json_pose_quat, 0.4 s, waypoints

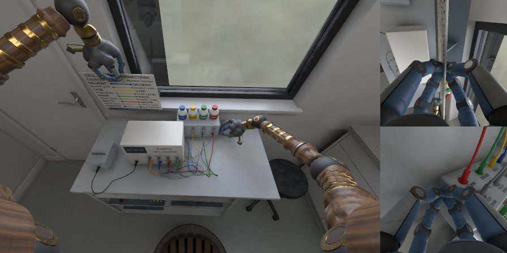R 797 -226 879, 29 66 -69, 53 49 69, 5, tips 0 -14 180, 11 -2 179, 2 11 178, -13 -1 180. L 741 341 1360, 27 -1 -96, 70 69 19, 2, tips 0 12 177, 10 -1 178, 1 -10 178, -10 1 178. Base. Head 0 50. Camera 116 0 1756, 64 0 -77, 0 -100 0
{"right": {"position": [0.797, -0.226, 0.879], "rotation": [0.022, 0.318, 0.863, 0.391], "gripper": 0.005, "thumb": [0.000, -0.014, 0.180], "index": [0.011, -0.002, 0.179], "middle": [0.002, 0.011, 0.178], "ring": [-0.013, -0.001, 0.180]}, "left": {"position": [0.741, 0.341, 1.360], "rotation": [0.128, 0.390, 0.911, 0.050], "gripper": 0.002, "thumb": [0.000, 0.012, 0.177], "index": [0.010, -0.001, 0.178], "middle": [0.001, -0.010, 0.178], "ring": [-0.010, 0.001, 0.178]}, "base": [0.000, 0.000, 0.000], "head": [0.001, 0.874]}

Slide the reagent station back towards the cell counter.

{"right": {"position": [0.797, -0.230, 0.879], "rotation": [0.019, 0.314, 0.865, 0.391], "gripper": 0.000, "thumb": [0.000, -0.010, 0.179], "index": [0.010, 0.000, 0.179], "middle": [0.001, 0.009, 0.178], "ring": [-0.009, 0.000, 0.179]}, "left": {"position": [0.741, 0.342, 1.362], "rotation": [0.132, 0.390, 0.910, 0.051], "gripper": 0.000, "thumb": [0.005, -0.011, 0.161], "index": [-0.031, 0.012, 0.140], "middle": [-0.007, 0.033, 0.137], "ring": [0.024, -0.018, 0.150]}, "base": [0.000, 0.000, -0.001]}
